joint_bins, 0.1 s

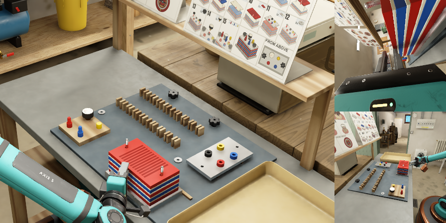R joints 54 -13 137 -90 -90 -34, 473 -185 118, 80 60 0, -1 0 -100, 18. Base. Camera -331 -1087 1146, 60 56 -56, 71 -71 5

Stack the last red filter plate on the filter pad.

131 122 128 129 129 127 41 128 128 128
